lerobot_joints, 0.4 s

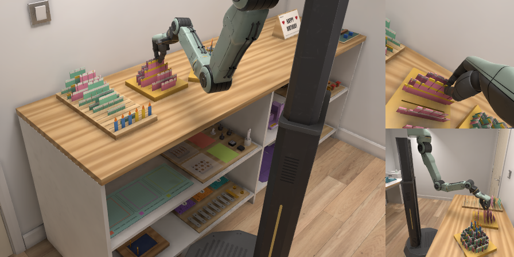R joints 45 22 87 8 -63 -12, 589 -449 138, 13 -12 -98, 82 -55 17, 0, tips 21 49 148, 23 64 150, 8 54 76, -14 52 68. Torso joints 737. Base. Camera -168 1098 914, 29 -78 -56, -93 -37 4
{"j1.pos": 45.2, "j2.pos": 21.9, "j3.pos": 87.0, "j4.pos": 8.0, "j5.pos": -62.6, "j6.pos": -12.3, "grip.pos": 0, "thumb_x.pos": 20.6, "thumb_y.pos": 49.1, "thumb_z.pos": 147.6, "index_x.pos": 23.1, "index_y.pos": 64.4, "index_z.pos": 149.7, "middle_x.pos": 8.4, "middle_y.pos": 53.5, "middle_z.pos": 75.8, "ring_x.pos": -13.6, "ring_y.pos": 51.9, "ring_z.pos": 67.8, "t1.pos": 736.7, "forward.pos": 0.0, "left.pos": 0.0, "turn_left.pos": 0.0}

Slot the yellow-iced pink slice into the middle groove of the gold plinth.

{"j1.pos": 45.6, "j2.pos": 22.1, "j3.pos": 86.0, "j4.pos": 8.7, "j5.pos": -62.1, "j6.pos": -12.6, "grip.pos": 0, "thumb_x.pos": 20.6, "thumb_y.pos": 48.1, "thumb_z.pos": 147.6, "index_x.pos": 23.1, "index_y.pos": 65.4, "index_z.pos": 149.7, "middle_x.pos": 8.4, "middle_y.pos": 53.6, "middle_z.pos": 75.7, "ring_x.pos": -13.6, "ring_y.pos": 52.0, "ring_z.pos": 67.8, "t1.pos": 736.7, "forward.pos": 0.0, "left.pos": 0.0, "turn_left.pos": 0.0}
